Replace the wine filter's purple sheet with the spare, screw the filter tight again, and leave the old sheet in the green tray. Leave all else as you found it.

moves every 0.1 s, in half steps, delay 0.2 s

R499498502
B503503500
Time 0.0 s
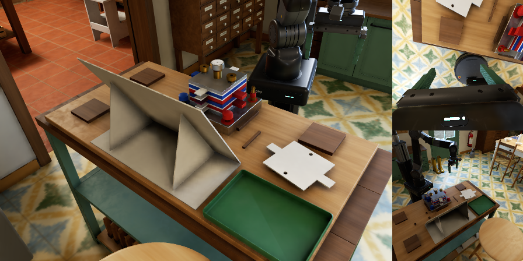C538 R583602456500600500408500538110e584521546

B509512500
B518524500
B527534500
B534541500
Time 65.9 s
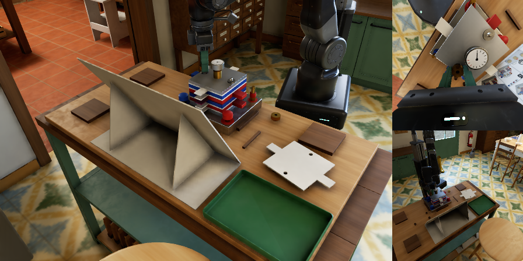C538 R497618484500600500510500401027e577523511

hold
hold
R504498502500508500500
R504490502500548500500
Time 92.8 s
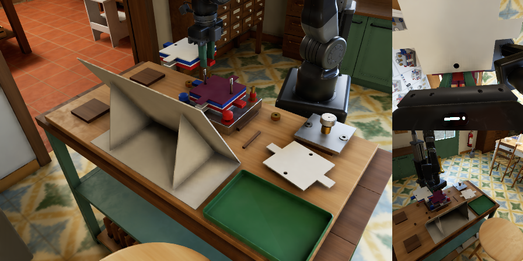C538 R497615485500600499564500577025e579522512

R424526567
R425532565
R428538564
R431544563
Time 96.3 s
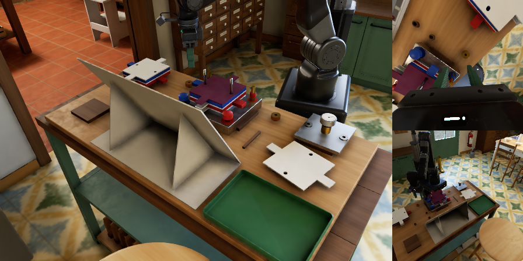C538 R488625507499600500484500599046e570524515

R597492453498436499500
R589504456498444499500
R577516464500456500500
R552534477501474498500
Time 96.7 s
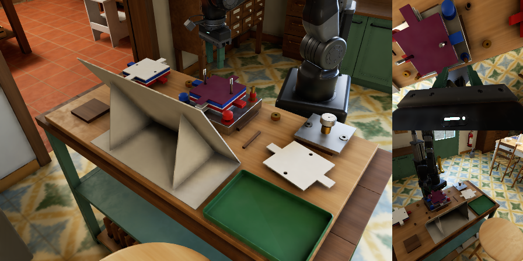C538 R508623497499600500438500579046e587520518

R525546489
R506542496
R503528499
R503514499
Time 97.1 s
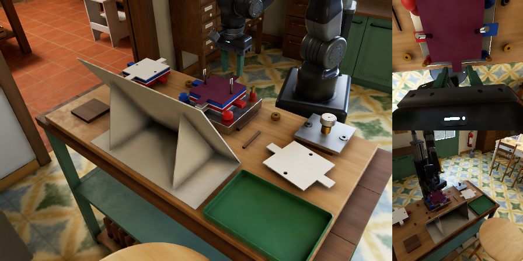C538 R520629491500600500423500563046e592519518

R501506498500500500460
R500500500500500500460
R500498500500500500460
hold
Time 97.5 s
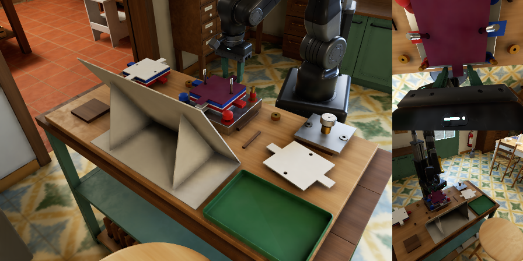C538 R520634491500600500423500564046e589520517

R502500501500500500467
R502500501
hold
hold
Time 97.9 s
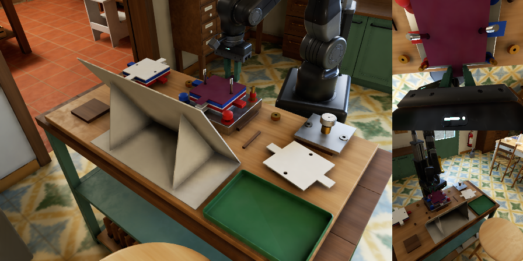C538 R520633491500600500423500563025e589520517

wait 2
R502488501
R502476501
R501456498
R501440498
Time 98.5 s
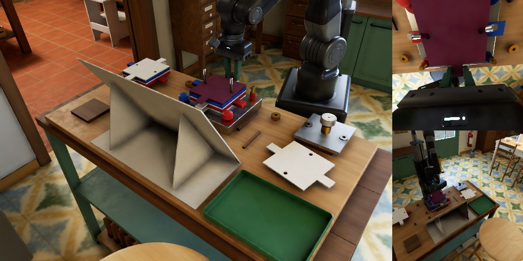C538 R520633491500600500423500564025e590520517

R502432501
R503436497500502500500
R509452480500512500500
R520468461500522500500
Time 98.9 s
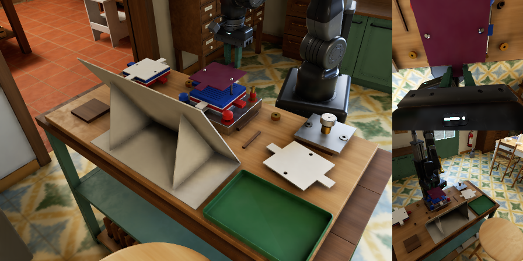C538 R520619491500600500423500564025e596519521

R532482438500538500500
R543490418498550499500
R548498405498556499500
R552502403498558499500
